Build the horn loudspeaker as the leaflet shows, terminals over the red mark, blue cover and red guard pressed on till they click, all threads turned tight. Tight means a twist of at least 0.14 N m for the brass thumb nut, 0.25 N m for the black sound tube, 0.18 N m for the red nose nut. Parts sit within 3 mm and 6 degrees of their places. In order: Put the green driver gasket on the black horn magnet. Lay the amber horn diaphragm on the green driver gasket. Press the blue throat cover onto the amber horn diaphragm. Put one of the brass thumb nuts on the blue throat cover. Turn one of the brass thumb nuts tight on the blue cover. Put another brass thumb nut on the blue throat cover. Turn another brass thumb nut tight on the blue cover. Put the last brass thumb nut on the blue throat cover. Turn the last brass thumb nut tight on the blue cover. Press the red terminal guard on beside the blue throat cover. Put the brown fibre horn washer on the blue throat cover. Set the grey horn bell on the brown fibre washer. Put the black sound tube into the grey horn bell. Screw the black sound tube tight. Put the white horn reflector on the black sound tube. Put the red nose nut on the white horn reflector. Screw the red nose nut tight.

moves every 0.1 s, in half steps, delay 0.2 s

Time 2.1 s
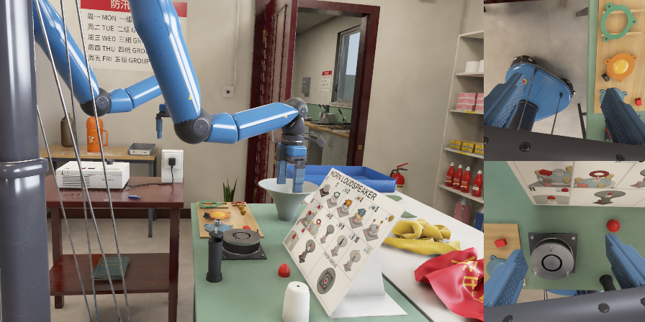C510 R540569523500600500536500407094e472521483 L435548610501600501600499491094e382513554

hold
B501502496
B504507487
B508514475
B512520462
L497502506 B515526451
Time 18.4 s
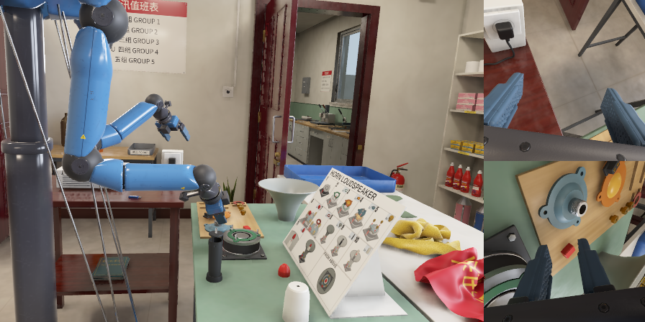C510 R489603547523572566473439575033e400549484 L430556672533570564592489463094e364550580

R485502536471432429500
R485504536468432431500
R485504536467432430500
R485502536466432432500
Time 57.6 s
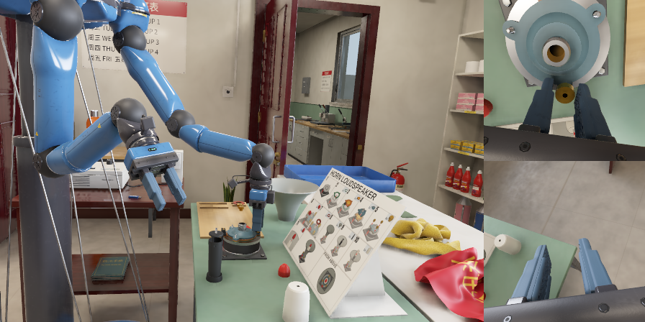C510 R470556426552569450424511436035e379550492 L519604528500600500509500600028e450528566

L500500500500390500500
L500498500500390500500
L500500500500390500500
L500500500500390500500
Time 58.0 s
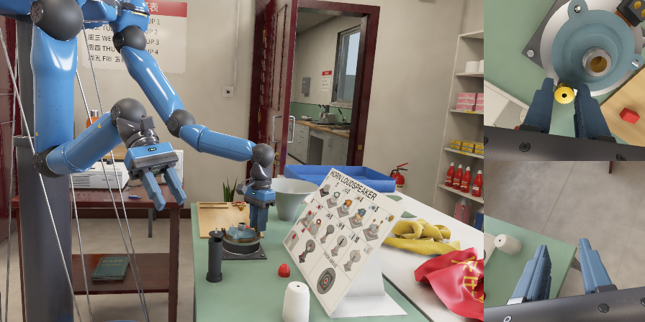C510 R470556426552569450424511436035e379550492 L519604528500600500432500573028e450528565

L500498500500390498500
L500498500500390498500
L498500500500398500500
L500500500500436500500
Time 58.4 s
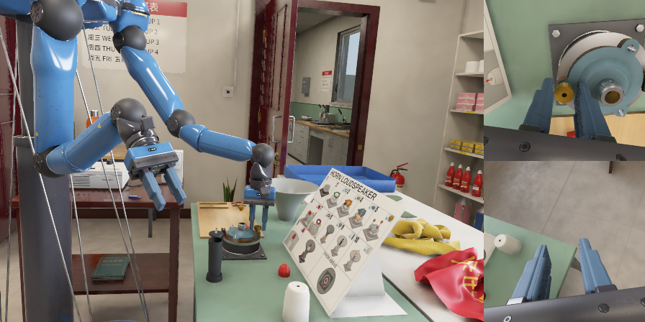C510 R470556426552569450424511436035e379550492 L519604528501600500400501498028e450528565

hold
L500500502500496500500
L500500502500500500482
hold
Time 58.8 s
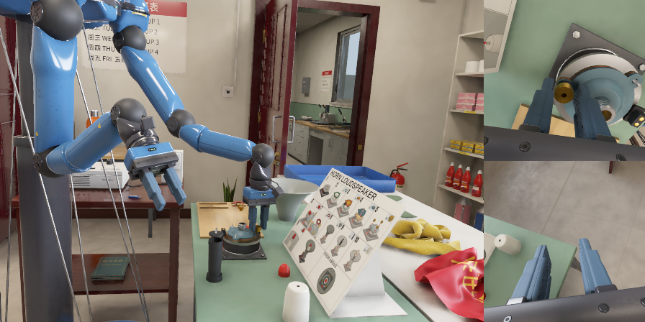C510 R470556426552569450424511436035e379550492 L519604528500600501408500461028e450528565

hold
hold
hold
hold
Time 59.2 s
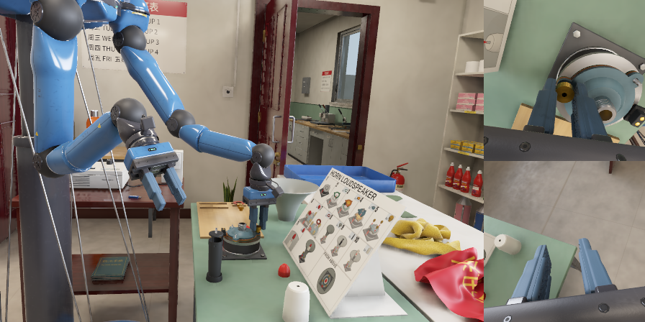C510 R470556426552569450424511436035e379550492 L519605528500600501408500461021e450528565

L498498500500508500500
L498498500500546500500
L498498500500588500500
L498498498500606500500
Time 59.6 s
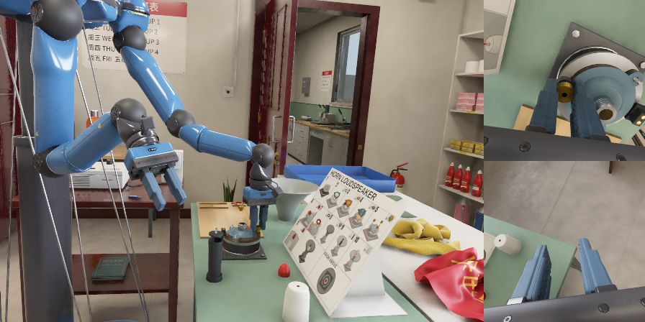C510 R470556426552569450424511436035e379550492 L519605528500600501406500467020e450528565

L498498498500610500500
L498498500500610500500
L498498500500610502500
L498498500500610502500
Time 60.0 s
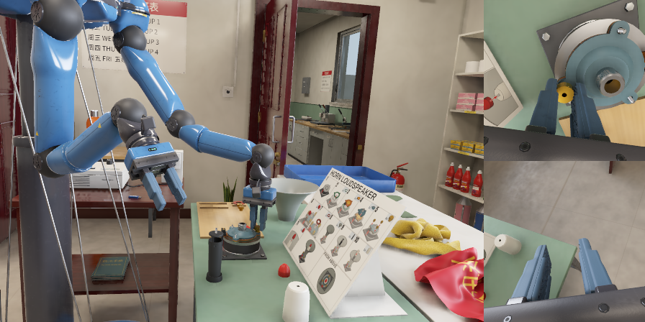C510 R470556426552569450424511436035e379550492 L519605528501600500410501544020e450528565

L498498500500610500500
L498498500500610500500
L498498500500610500500
L498498500500610502500
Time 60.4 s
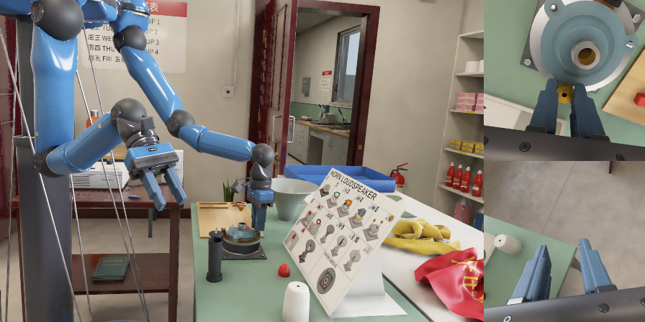C510 R470556426552569450424511436035e379550492 L519605528501600500473500596020e450529566

L498498500500610502500
L498498500500610500500
L498498500500610500500
L498498500500610500500
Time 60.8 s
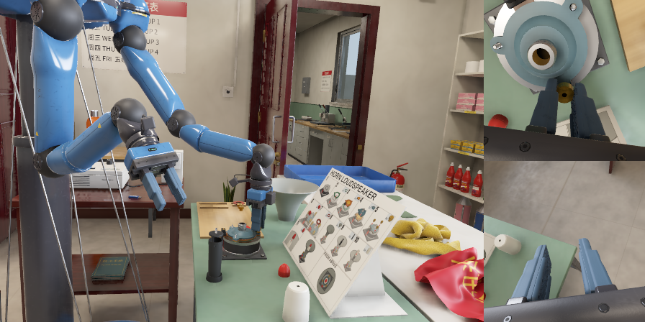C510 R470556426552569450424511436035e379550492 L519605528500600500553500585020e450528566

L498498500500610500500
L498498500500612500500
L498498500500610500500
L498498500500610500500
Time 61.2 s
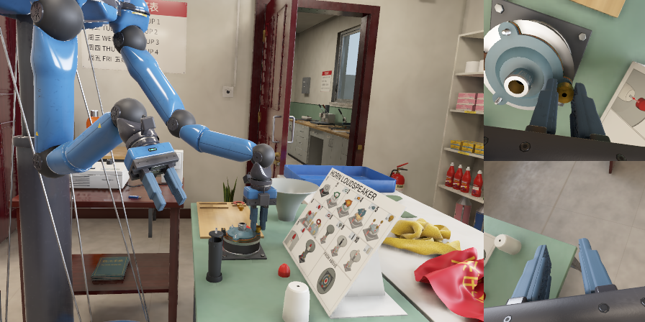C510 R470556426552569450424511436035e379550492 L519605528500600500598500517020e450528565

L498498500500610500500
L498498500500610500500
L498498500500610500500
L498498500500612500500
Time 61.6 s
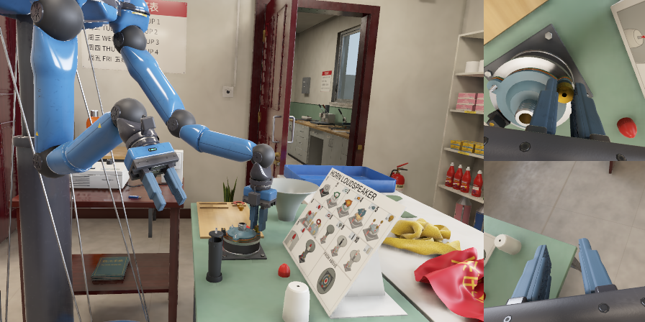C510 R470556426552569450424511436035e379550492 L519605528500600500579500439020e450528565

L498498500500610500500
L500498500500610500500
L500498500500602500510
L500498500500564500508
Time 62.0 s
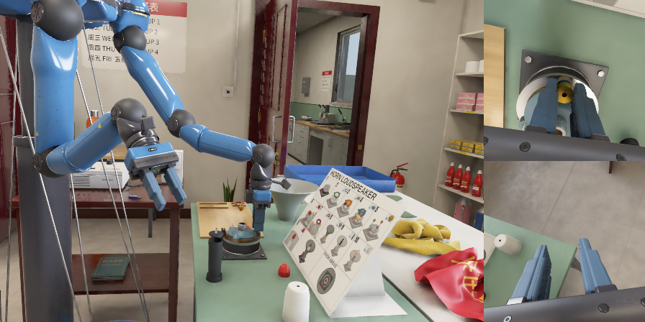C510 R470556426552569450424511436035e379550492 L519605528500600500496500400020e450528565

hold
L498498500500504500500
hold
hold
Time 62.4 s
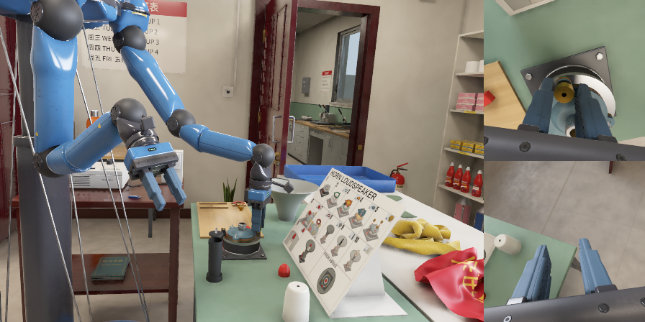C510 R470556426552569450424511436035e379550492 L519604528500600500468500405028e451528565

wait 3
L500500500500452500500
L500500500500406500500
L500500500500392500500
L500500500500392500500
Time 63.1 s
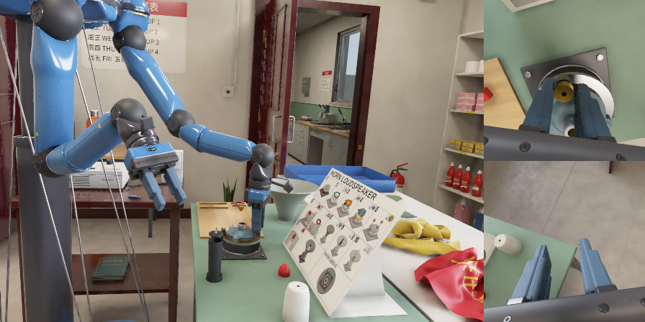C510 R470556426552569450424511436035e379550492 L519605528500600500482500402028e450528565

L500498500500390500500
L500498500500390500500
L500500502500390500500
L500500502500388500500
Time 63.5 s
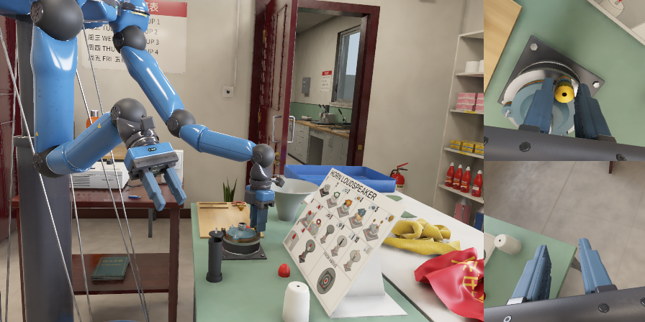C510 R470556426552569450424511436035e379550492 L519605528500600500560500420028e451528565

L500500500500390500500
L498500500500390500500
L498498500500390500500
L500498500500390500500
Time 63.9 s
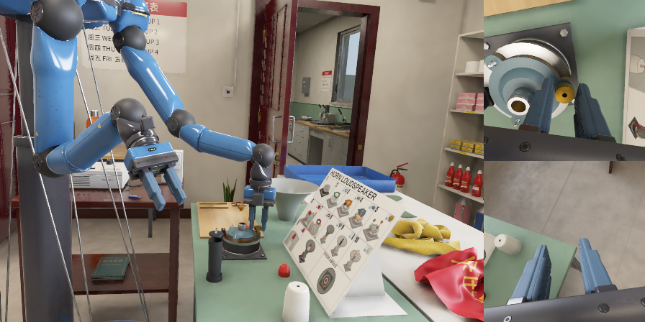C510 R470556426552569450424511436035e379550492 L519605528500600500600500491028e450528566

L500500498500390500500
L500500500500390500500
L500498500500390500500
L500500500500390500500
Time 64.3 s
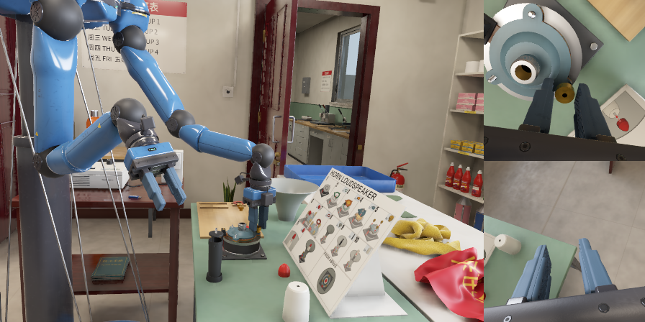C510 R470556426552569450424511436035e379550492 L519605528500600500573500568028e450528566

L500500500498390500500
L500498500498390500500
L500498500500390500500
L500500500500390500500
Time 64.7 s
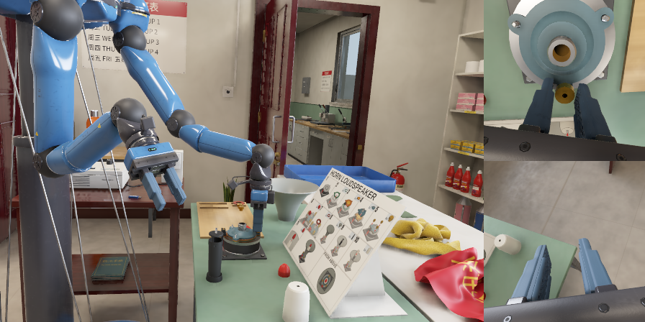C510 R470556426552569450424511436035e379550492 L519605528500600500488501599028e450529566

L500500500500390500500
L500500500500390500500
L500500500500390500500
L500500500500390500500
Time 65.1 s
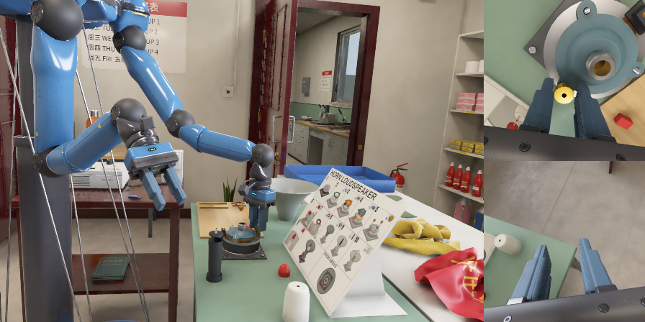C510 R470556426552569450424511436035e379550492 L519605528500600500425500566028e450528566

L500498500500390500500
L500498502500398500500
L498500502500436500500
L498500500
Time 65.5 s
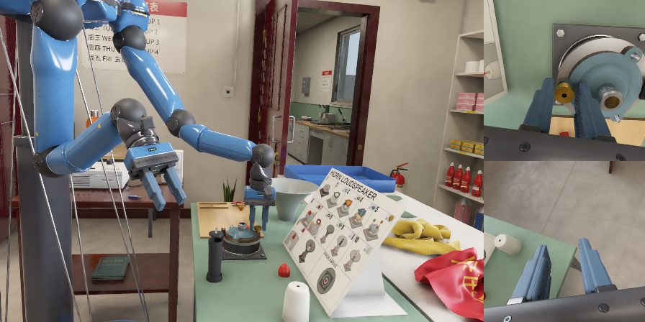C510 R470556426552569450424511436035e379550492 L519605528500600500401500488028e451528565

hold
L500498500500500498482
L500500500
hold
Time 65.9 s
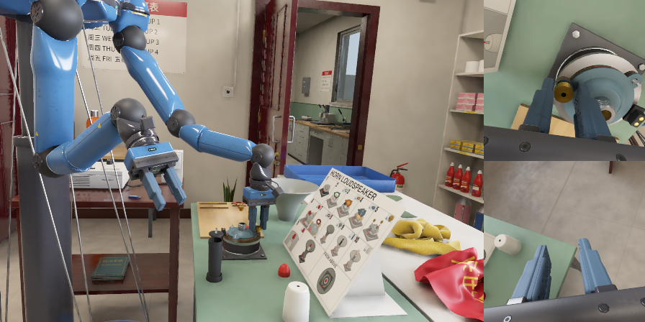C510 R470556426552569450424511436035e379550492 L519605528500600500408500460028e450528565

hold
hold
hold
L498498500500508500500
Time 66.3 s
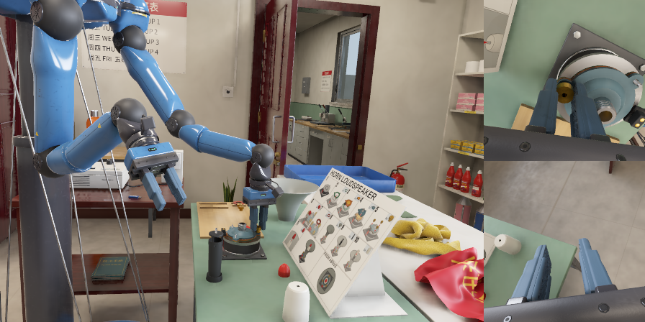C510 R470556426552569450424511436035e379550492 L519605528501600501408501460020e450528565

L498498500500544502500
L498498500500582502500
L498500500500598500500
L498500500500602500500
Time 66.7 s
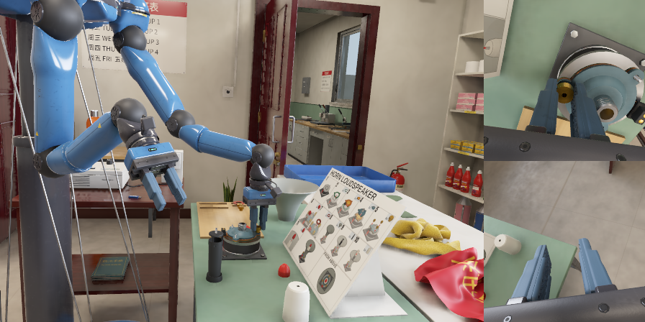C510 R470556426552569450424511436035e379550492 L519605528500600500404500474020e450528565

L498500500500602500500
L500500500500602500500
L500500500500602500500
L500500500500602500500
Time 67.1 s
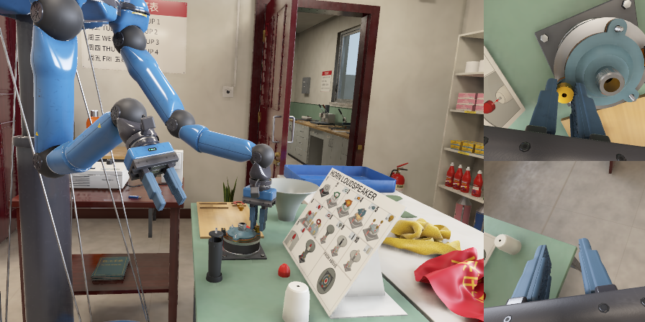C510 R470556426552569450424511436035e379550492 L519605528501600500412501548020e450528566

L500500500500602500500
L498500500500602502500
L498500500500602500500
L498500500500602500500
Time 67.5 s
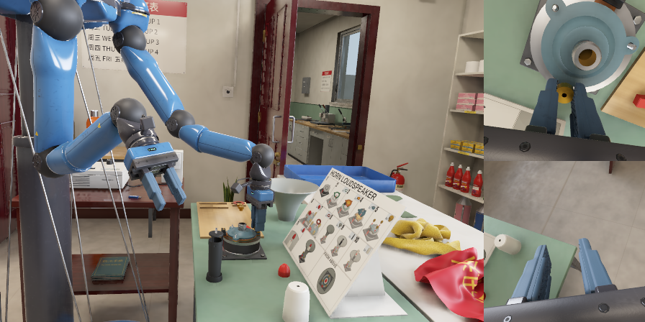C510 R470556426552569450424511436035e378550492 L519605528501600500471501596020e450529566

L498500500500602500500
L498500500500602500500
L498500500500602500500
L498500500500604500500
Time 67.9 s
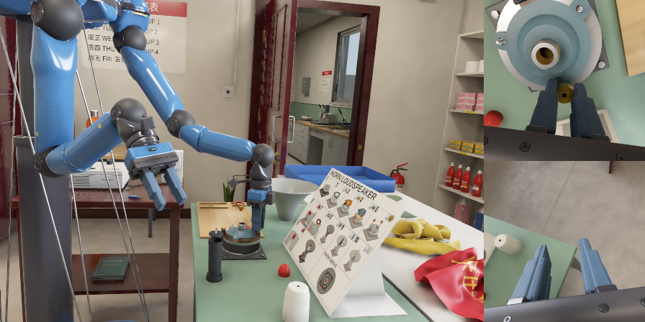C510 R470556426552569450424511436035e379550492 L519605528500600499546500589020e450529566

L498500500502604500500
L498500500502602500500
L498500500500602500500
L498500500500602500500
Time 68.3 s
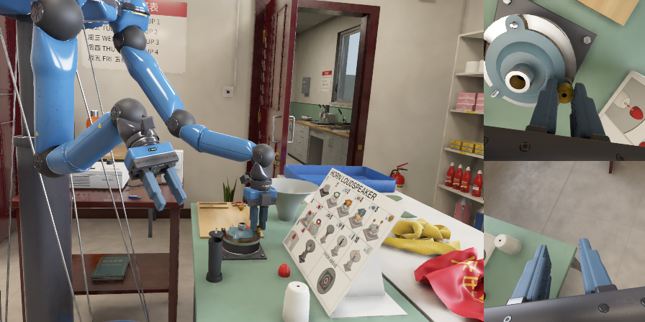C510 R470556426552569450424511436035e379550492 L519605528500600500595500531020e450528565

L498500500500602500500
L498500500500602500500
L498500500500602500500
L498500500500602500500
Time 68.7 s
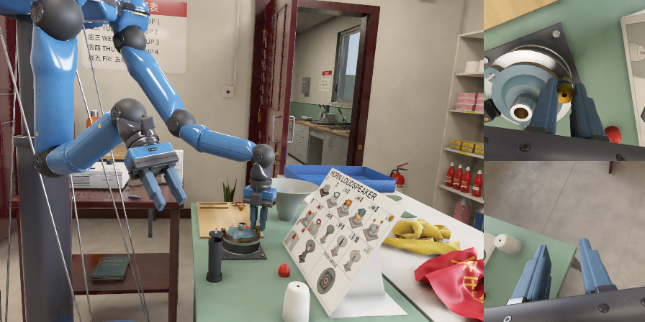C510 R470556426552569450424511436035e379550492 L519605528500600500590500455020e451528565

L498500500500602500500
L498500500500602500500
L498500500500602500500
L498500500500596500510
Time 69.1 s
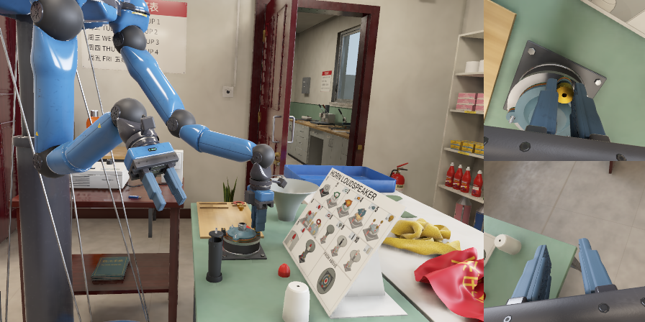C510 R470556426552569450424511436035e379550492 L519605528500600500533500406020e450528565

L498500500500560500508
hold
L500498500500502500500
L500498500500500500500
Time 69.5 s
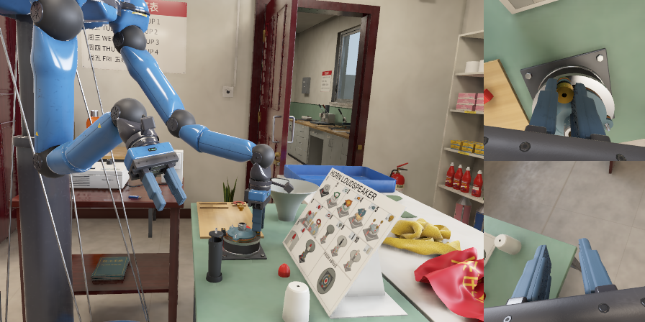C510 R470556426552569450424511436035e379550492 L519605528500600500469500405030e450528565

hold
hold
hold
hold
L500498500500456500500
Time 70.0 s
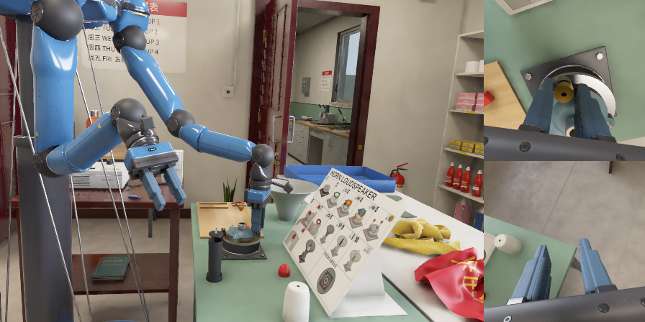C510 R470556426552569450424511436035e379550492 L519605528500600500468500405028e450528565

L500498500500414500500
L500500500500400500500
L500500500500398500500
L500500500500398500500
